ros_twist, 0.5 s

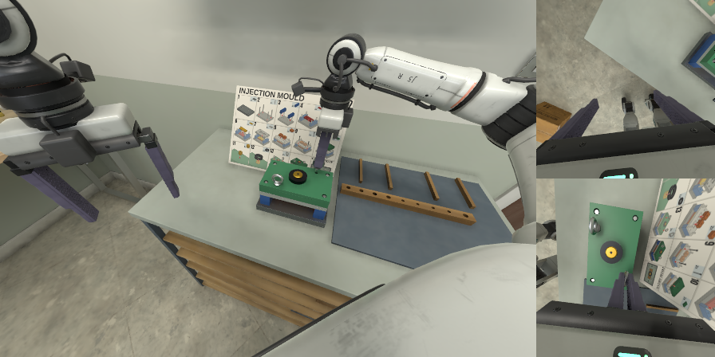R 458 -328 159, 0 0 -100, 75 -67 0, 7. L 436 115 223, 0 0 -100, 0 -100 0, 128. Base. Camera 145 -32 489, 65 -28 -70, -39 -92 0

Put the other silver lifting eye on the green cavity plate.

right_twist: {linear: {x: 0.000, y: 0.000, z: -0.026}, angular: {x: 0.00, y: 0.00, z: 0.00}}
right_gripper: {position: 0.000}
left_twist: {linear: {x: 0.000, y: 0.000, z: 0.000}, angular: {x: 0.00, y: 0.00, z: 0.00}}
left_gripper: {position: 0.128}
cmd_vel: {linear: {x: 0.000, y: 0.000}, angular: {z: 0.000}}
